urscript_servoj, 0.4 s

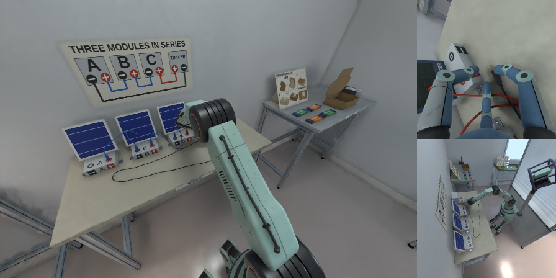R joints 18 39 76 -51 55 -73, 532 -365 900, -5 -70 -71, 6 71 -71, 33, tips 0 -24 146, 21 12 147, -21 12 146. Torso joints 183. Base. Camera 38 149 1443, 54 -55 -63, -71 -70 0
servoj([0.3223, 0.6776, 1.3259, -0.8969, 0.9656, -1.2663])
rq_move(197)
set_thumb([0.000, -0.024, 0.146])
set_index([0.021, 0.012, 0.147])
set_middle([-0.021, 0.012, 0.146])
set_torso([0.183])
set_base([0.000, 0.000, 0.0000])

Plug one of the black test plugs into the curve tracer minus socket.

servoj([0.3183, 0.6813, 1.3280, -0.9005, 0.9637, -1.2584])
set_middle([-0.022, 0.012, 0.147])
